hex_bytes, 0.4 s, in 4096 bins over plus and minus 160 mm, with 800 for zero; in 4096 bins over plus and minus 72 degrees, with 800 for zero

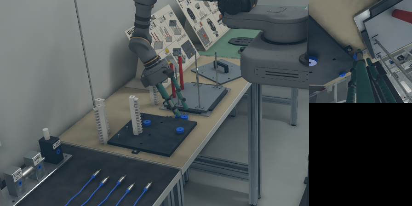R 9 819 1557, 40 90 -17, 24 8 97, 41. Base. Camera 841, -5 45 89, 99 10 0

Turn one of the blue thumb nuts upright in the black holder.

8187FA8567FB7F9803B6A800800800
